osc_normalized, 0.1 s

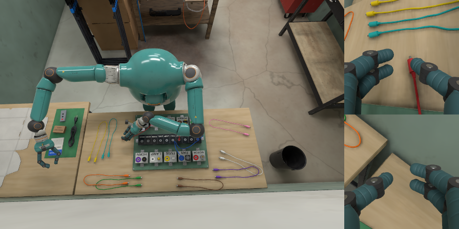R 526 -601 967, 80 15 -58, 47 -77 44, 21, tips 0 -20 146, 12 19 147, -12 18 146. L 352 -210 888, 30 -75 -59, -90 -3 -43, 21, tips 0 20 145, 12 -18 146, -12 -18 147. Base. Camera 644 104 1951, -38 1 -93, 3 100 -1

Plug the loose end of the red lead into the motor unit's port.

[0.000, 0.000, 0.000, 0.000, 0.000, 0.000, 0.66, 0.000, 0.000, 0.000, 0.000, 0.000, 0.000, 0.000, 0.000, 0.000, 0.007, -0.013, -0.050, 0.000, 0.000, 0.000, 0.66, 0.000, 0.000, 0.000, 0.000, 0.000, 0.000, 0.000, 0.000, 0.000, 0.000, 0.000, 0.000]
